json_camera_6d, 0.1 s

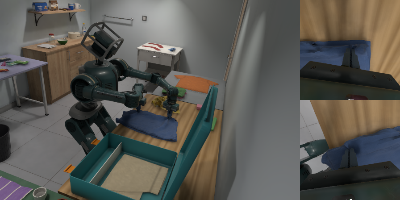R -89 82 1685, -4 82 57, 93 24 -28, 2. L 144 129 1631, -9 89 44, 84 31 -45, 2. Base. Camera 1646, 9 -89 -45
{"right": {"position": [-0.089, 0.082, 1.685], "rotation": [0.364, -0.519, 0.773, 0.931, 0.237, -0.279], "gripper": 0.002}, "left": {"position": [0.144, 0.129, 1.631], "rotation": [0.536, -0.326, 0.779, 0.839, 0.308, -0.448], "gripper": 0.002}, "base": [0.000, 0.000, 0.000]}

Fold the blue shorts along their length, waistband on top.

{"right": {"position": [-0.091, 0.087, 1.692], "rotation": [0.364, -0.521, 0.772, 0.930, 0.240, -0.277], "gripper": 0.001}, "left": {"position": [0.145, 0.135, 1.637], "rotation": [0.535, -0.328, 0.778, 0.840, 0.304, -0.449], "gripper": 0.003}, "base": [0.000, 0.000, 0.000]}
